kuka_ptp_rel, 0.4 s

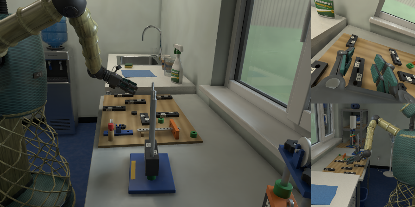R joints 118 -1 55 124 28 70 130, 624 242 103, 81 37 -45, 42 -91 0, 58. Torso joints 619. Base. Camera 1065 -972 494, -23 91 -35, 97 26 4

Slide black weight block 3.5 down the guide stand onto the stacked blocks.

PTP_REL {A1 -2.28, A2 -0.65, A3 -1.30, A4 -1.39, A5 -2.04, A6 0.30, A7 0.44}
